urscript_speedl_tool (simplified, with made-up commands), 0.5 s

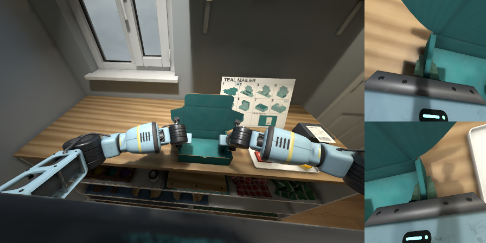R 234 539 408, 5 85 53, 100 0 -8, 9. L -6 536 423, 5 85 53, 100 0 -9, 9. Base. Head 5 43. Camera 565, 0 68 73, 100 0 0

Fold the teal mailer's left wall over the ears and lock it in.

right: speedl(in_tool([0.000, 0.000, 0.000, 0.00, 0.00, 0.00]), a=5)
right: rq_move(240)
left: speedl(in_tool([-0.012, 0.001, 0.018, -0.01, -0.01, -0.01]), a=5)
left: rq_move(241)
set_base([0.000, 0.000, 0.000])
set_head([0.00, 0.00])
